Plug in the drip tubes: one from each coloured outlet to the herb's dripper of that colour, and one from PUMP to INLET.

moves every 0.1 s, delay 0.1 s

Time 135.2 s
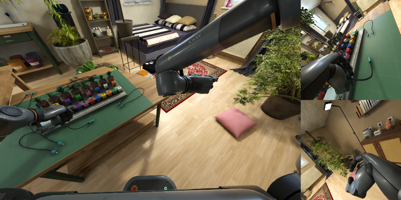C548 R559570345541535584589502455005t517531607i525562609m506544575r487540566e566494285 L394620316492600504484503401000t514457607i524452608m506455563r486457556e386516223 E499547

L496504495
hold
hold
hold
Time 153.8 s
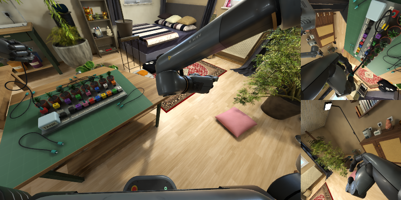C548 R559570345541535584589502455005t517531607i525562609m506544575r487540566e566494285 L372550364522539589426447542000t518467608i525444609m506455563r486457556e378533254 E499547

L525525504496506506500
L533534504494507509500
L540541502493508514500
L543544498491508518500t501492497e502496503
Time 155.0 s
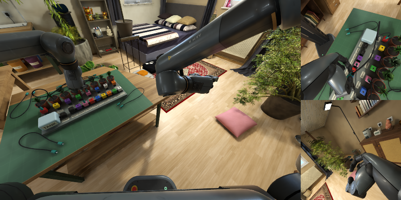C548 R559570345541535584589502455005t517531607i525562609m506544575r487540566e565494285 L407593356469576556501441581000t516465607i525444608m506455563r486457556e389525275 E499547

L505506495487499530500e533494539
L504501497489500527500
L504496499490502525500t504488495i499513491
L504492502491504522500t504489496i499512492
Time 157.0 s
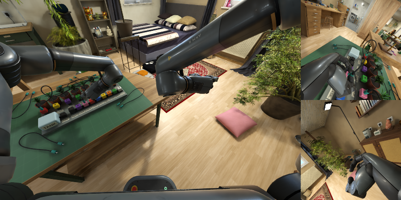C548 R559570345541535584589502455005t517531607i525562609m506544575r487540566e566494285 L409609357428553545539476589001t517467608i525445608m506455563r486457556e413533301 E499547

L500515499t502489496i499510493
Lt502493497i499507495
hold
Lt503493498
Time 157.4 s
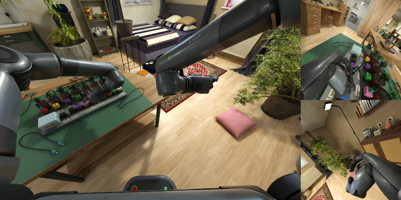C548 R559570345541535584589502455005t517531607i525562609m506544575r487540566e566494285 L409613357429553546539476589000t517467607i525444608m506455563r486457556e414535302 E499547

hold
hold
hold
hold
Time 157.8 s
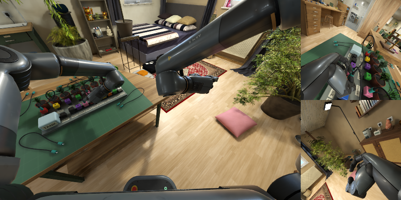C548 R559570345541535584589502455005t517531607i525562609m506544575r487540566e566494285 L409612357429553546539476589001t518467608i525444608m506455563r486457556e414535301 E499547

hold
hold
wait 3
L494504503500502504500
L489509504500504508500
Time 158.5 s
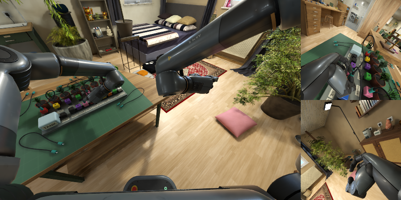C548 R559570345541535584589502455005t517531607i525562609m506544575r487540566e566494285 L408613357428552546541477588001t518467608i525444608m506455563r486457556e414535302 E499547

L492510503
L498507501500501502500
L500506500
L500506499
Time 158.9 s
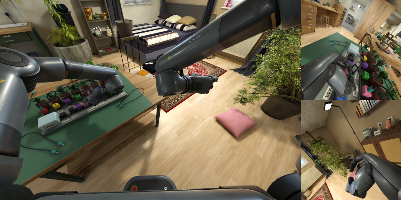C548 R559570345541535584589502455005t517531607i525562609m506544575r487540566e566494285 L406617358427548548544479587001t518467608i525444608m506455563r486457556e416538303 E499547

L500506500
L500506500
L500505500
L500505500t501493497
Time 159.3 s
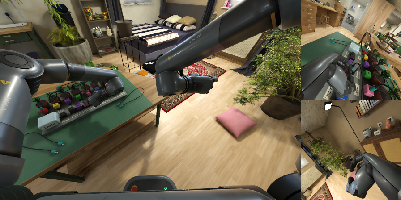C548 R559570345541535584589502455005t517531607i525562609m506544575r487540566e566494285 L406619358427548548544479587001t518467608i525444608m506455563r486457556e416539304 E499547

Lt500491496i499509495
Lt500489495i499510494
L500504500499500500500t501487494i499511493
Lt501486494i499513492
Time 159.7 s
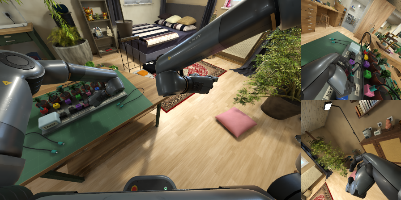C548 R559570345541535584589502455005t517531607i525562609m506544575r487540566e565494285 L406619358426547548544479587001t518467608i525444608m506455563r486457556e416540304 E499547

Lt502484493i499514491
Lt503479489i499519487m500500501r500500501
L500507500t504473483i498524481
L500508500t504472482i498524480
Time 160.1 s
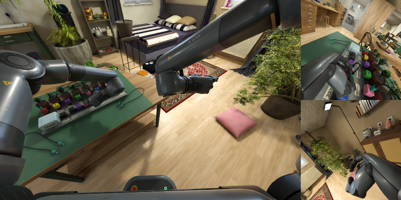C548 R559570345541535584589502455005t517531607i525562609m506544575r487540566e565494286 L405619358426547548544479588000t517466608i525444608m506455563r486457557e416540304 E499547

L501508499t505471482i498525479
Lt507472483i498525478r500500499
hold
hold
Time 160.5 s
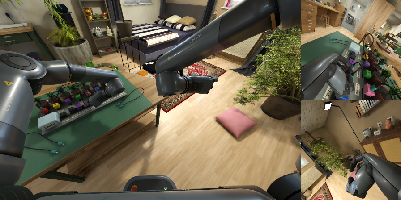C548 R559570345541535584589502455005t517531607i525562609m506544575r487540566e565494286 L405620359426547548544479587000t515465607i525445609m506455564r486457556e416540304 E499547

hold
L501508498
L501510498
L501512498t507472482i498524479
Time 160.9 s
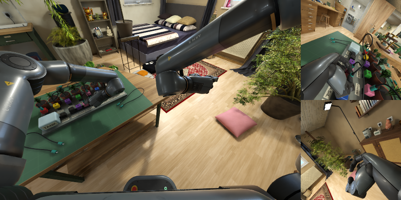C548 R559570345541535584589502455005t517531607i525562609m506544575r487540566e565494286 L405620359426547548544479587000t515465607i525445609m506455564r486457556e416541305 E499547

L502514497
L501514497
L502512497
L502513497
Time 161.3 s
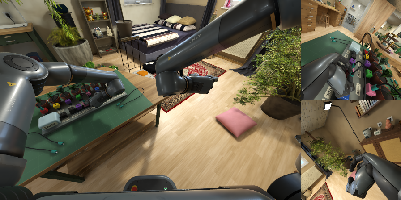C548 R559570345541535584589502455005t517531607i525562609m506544575r487540566e565494286 L405621359426546549544478587000t515465607i525445610m506455564r486457556e416542305 E499547

hold
hold
L501506499499500499500t505478487i499520484
L501501500500500500500t501492497i499508496
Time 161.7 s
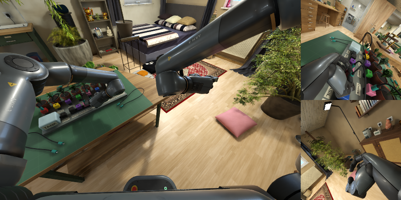C548 R559570345541535584589502455005t517531607i525562609m506544575r487540566e565494286 L405621359426547548543478587000t516465607i525445610m506455564r486457556e416541305 E499547

L501500500t500501500i500499500
L501499500t500502500
L501499500t500503500i500498500
L503499499t500503500i500498500
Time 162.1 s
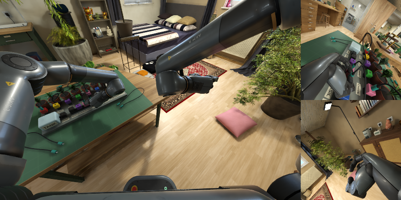C548 R559570345541535584589502455005t517531607i525562609m506544575r487540566e566494285 L406621358426547549544478587002t515467607i525443610m506455564r486457556e417541304 E499547

L507496496t500504500i500496499
L510493493t500502500
L513487491t501500500i500496499m500501504r500502504
L515483490i500498499m500501507r500503506
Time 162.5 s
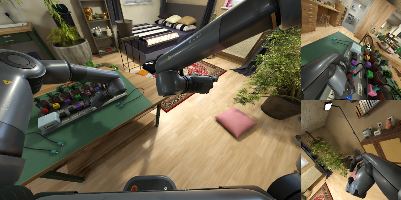C548 R559570345541535584589502455005t517531607i525562609m506544575r487540566e566494285 L410617355426546549544478587007t515470607i525439609m506456565r486458557e417538304 E499547

L510487494t502499500m500501507r500502508
Li500501500m500500506
Lm500500504r500500504
Lm500500503
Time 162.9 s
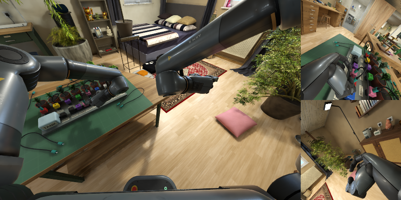C548 R559570345541535584589502455005t517531607i525562609m506544575r487540566e566494285 L413614354426546549544478587005t517469607i525438609m506456573r487460565e417536303 E499547

Lr500500502
hold
L499499496499499498500
L496498491497498494500
L492497484494497490500
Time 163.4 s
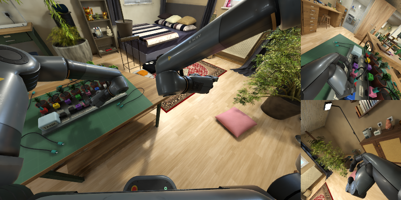C548 R559570345541535584589502455005t517531607i525562609m506544575r487540566e565494285 L412614353427549547542479588005t517469607i525439609m506457575r487460567e414535302 E499547

L490496478492497487500
L489496476491496484500
L489497475491495484500
L488497475491495484500
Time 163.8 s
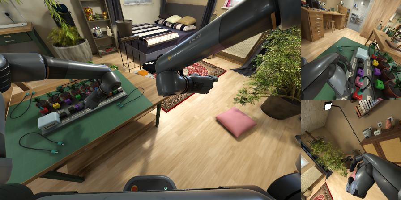C548 R559570345541535584589502455005t517531607i525562609m506544575r487540566e566494285 L408613343437568537533481592005t517469607i525439609m506457575r487460567e402532293 E499547

L488497476491496484500
L488498476491496484500e478495475
L488499475492495484500
L488498475492495484500
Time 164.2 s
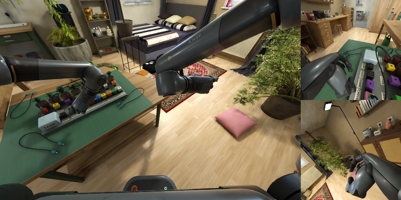C548 R559570345541535584589502455005t517531607i525562609m506544575r487540566e566494285 L404613332453586523523487596005t517469607i525439609m506457575r487460567e392530282 E499547

L488499475492496484500
L488500476493496483500
L488501475493495483500
L488501475493495483500
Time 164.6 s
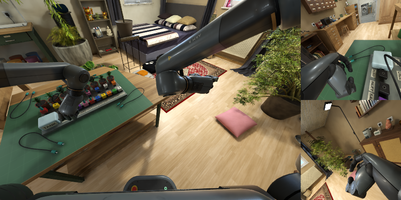C548 R559570345541535584589502455005t517531607i525562609m506544575r487540566e566494285 L399613320476596510514493599005t517469607i525439609m506457575r487460567e384531269 E499547

L487501475493496483500
L487502476493496484500
L488503475494495483500
L488504475495495483500
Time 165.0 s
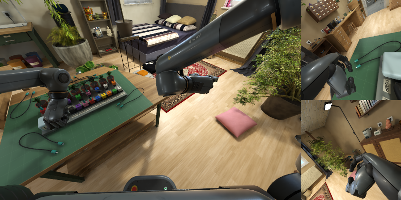C548 R559570345541535584589502455005t517531607i525562609m506544575r487540566e566494285 L395613309501600499507501600005t517469607i525439609m506457575r487460567e379533258 E499547

L487504475495496483500
L488504475495496483500
L488505476495496482500
L488506476495496482500
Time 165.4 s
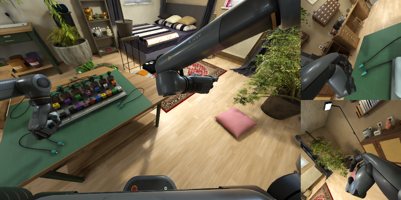C548 R559570345541535584589502455005t517531607i525562609m506544575r487540566e566494285 L391615298527596493501507600005t517469607i525439609m506457575r487460567e376535249 E499547

L488506475495496483500
L488505477496496485500
L490504480497497487500
L494503487499498491500
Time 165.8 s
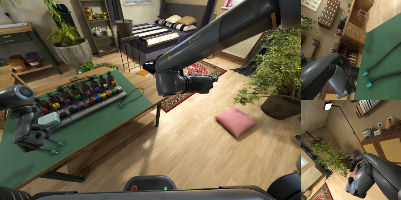C548 R559570345541535584589502455005t517531607i525562609m506544575r487540566e566494285 L386617288551586489498514599005t517469607i525439609m506457575r487460567e375536245 E499547

hold
hold
hold
L504510493499501500500
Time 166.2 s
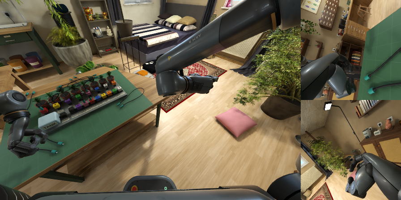C548 R559570345541535584589502455005t517531607i525562609m506544575r487540566e566494285 L385617286556582489497515599005t517469607i525439609m506457575r487460567e375536244 E499547

L507520487498502501500
L505526489
L501527495
L499522499
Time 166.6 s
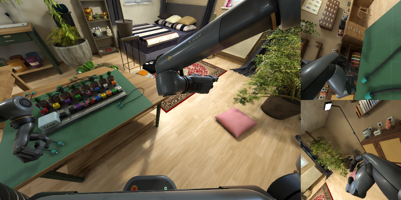C548 R559570345541535584589502455005t517531607i525562609m506544575r487540566e566494285 L387626282555583487499517599005t517469607i525439609m506457575r487460567e375538247 E499547

L500515500
L501511502
L501509503
L500509503
